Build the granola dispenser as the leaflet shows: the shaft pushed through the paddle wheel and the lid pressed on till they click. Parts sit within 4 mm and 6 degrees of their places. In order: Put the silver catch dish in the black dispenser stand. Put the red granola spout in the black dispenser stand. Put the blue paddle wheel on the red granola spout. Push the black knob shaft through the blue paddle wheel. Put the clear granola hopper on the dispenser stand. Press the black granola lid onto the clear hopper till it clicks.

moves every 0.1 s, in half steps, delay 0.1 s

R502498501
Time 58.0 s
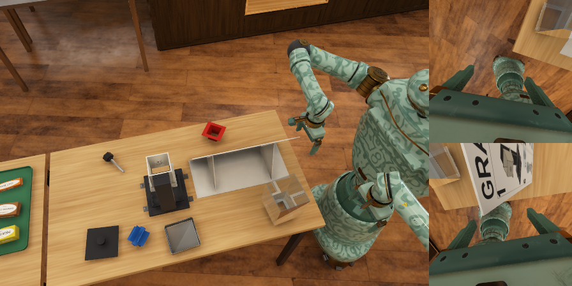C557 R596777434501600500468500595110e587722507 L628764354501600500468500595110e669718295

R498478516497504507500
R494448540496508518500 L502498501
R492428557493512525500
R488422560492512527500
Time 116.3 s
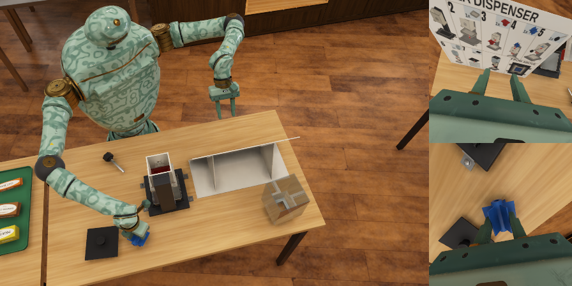C557 R431816352500600501593500463036e368739383 L515761454511588455403500476045e523724549

R500484500500500500490
R500460500500500500490
R499452501
R499464501
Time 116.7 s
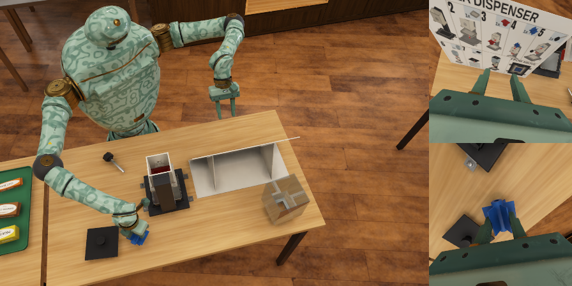C557 R431811352500600501593500463036e368738382 L515761453511588455403500476045e523724549

R500482503
hold
R500498500
hold
hold
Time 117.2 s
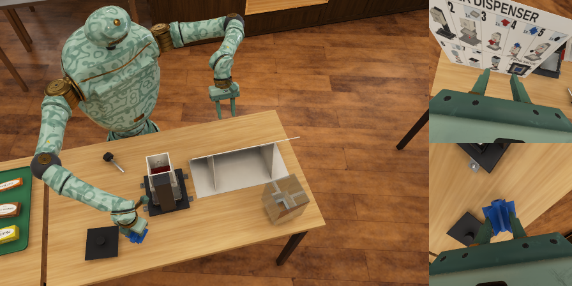C557 R431807352500600501593500463036e367735382 L515761454511588455403500476045e523724549

R499494501 L499494501
R499482501499500499500e494500503 L499482501e499492501
R499466501e493498507 L497468503e496482501
R499452501e497490511 L497456503e493470501
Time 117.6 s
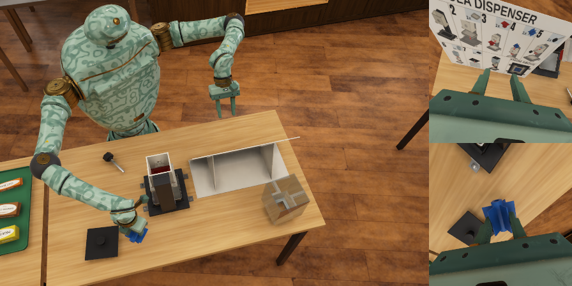C557 R431803352501600500593499463036e366735383 L515757454511588455403500476045e523721549

R499446501e500484511 L497448503e492464500
R500450500e501478510 L499450501e492464500
R500462500e501480510 L500460500e493470501
R500466500e503480511 L500466500499500499500e493472501
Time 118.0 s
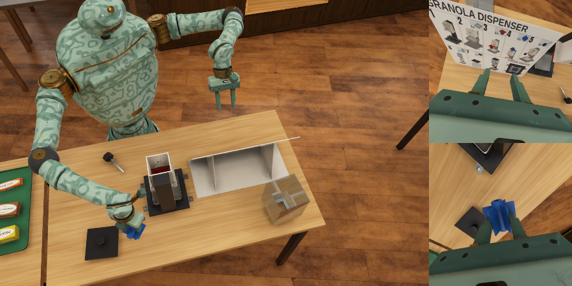C557 R431794352501600500593499463036e366732385 L515747454511588455403500476045e522715548

R499464501e504476513 L499464501e493468501
R499456501e504472513 L500456503e493462501
R500458500497500500500e506472511 L501460501e492462500
R500462500e507474513 L500462500e493464499
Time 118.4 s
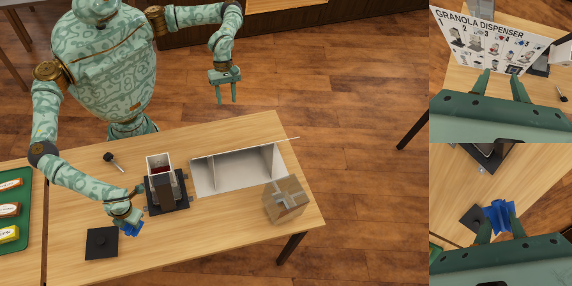C557 R431784352501600500593499463036e367725388 L515738454512588454403500476045e520706549

R500460500e510476513 L500460500e493464499
R500464500e511478514 L500464500500500500500e493466499
R499478501e510486513 L500478500e496476499
R500492500501500501500e508500509 L500492500501500501500e499492499
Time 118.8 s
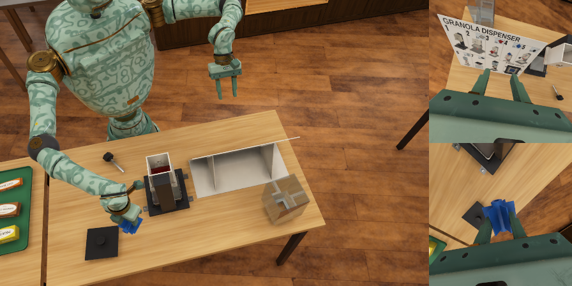C557 R431778353501600500593499463036e369720391 L515731454512588454403500476045e518699549

Re506506503
hold
hold
R497496503
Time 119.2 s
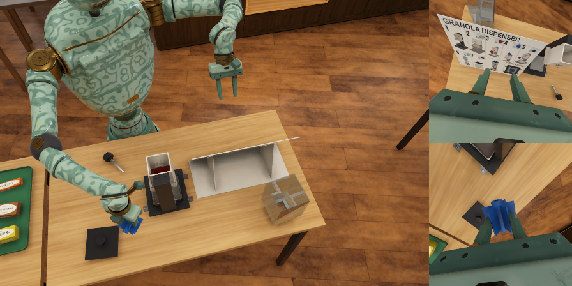C557 R432778352500600501593500463036e370721391 L515731453511589455403500476045e518699548

hold
B501503494
B501509484
B502515473
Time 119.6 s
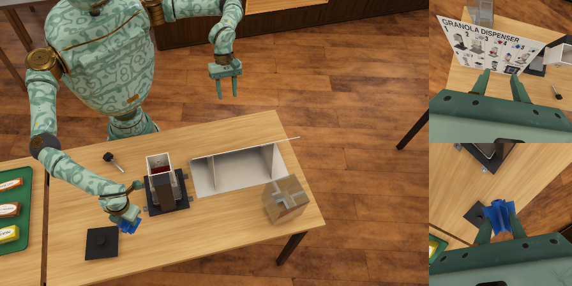C557 R430778352500600501592500462036e370721392 L515731452510589455403500477045e519699548

B503521463
B504527453
B505532443
B506536436
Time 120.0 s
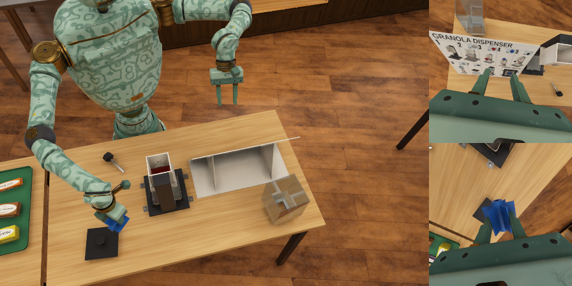C557 R415778355500600501586500448036e361721403 L514731441504589454400500492045e533699534

B507539431
B507541426
B508543423
B508543423
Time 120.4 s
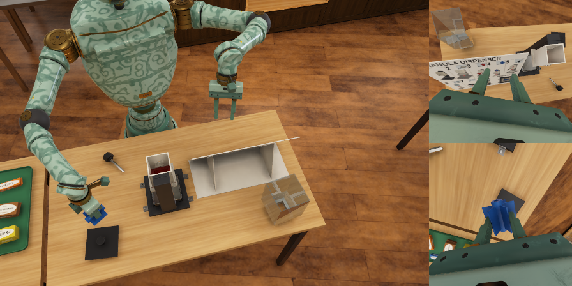C557 R394778362500600500572500431036e352721421 L510731424493589454401500514045e549699511

B508542424
B507541426
B506539431
B506536437
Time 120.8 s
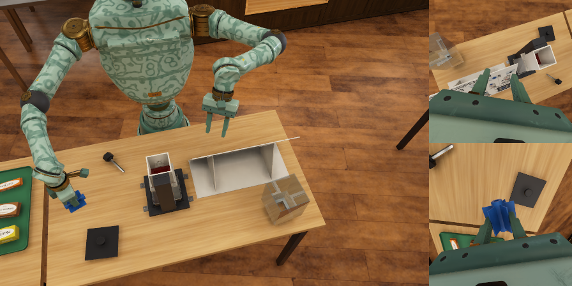C557 R375778374501600500555500416036e347721442 L502731409483589457407500536045e559699485

B505532444
B504526453
B503521463
B502515473
